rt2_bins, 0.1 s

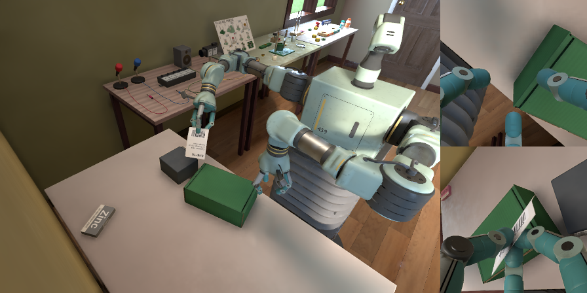R 390 -386 215, 67 41 -62, -52 -32 -79, 0, tips 0 -8 146, 5 4 144, -6 4 144. L 384 -60 167, 0 0 -100, 98 -20 0, 51, tips 0 33 147, 29 -17 146, -29 -17 146. Base. Camera 883 187 763, -56 -53 -64, -71 71 4

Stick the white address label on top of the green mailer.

0 130 137 127 128 128 142 248 128 128 128 128 128 128 128 128 128 128 128 128 128 128 128 162 128 128 128 128 128 128 128 128 128 128 128 128
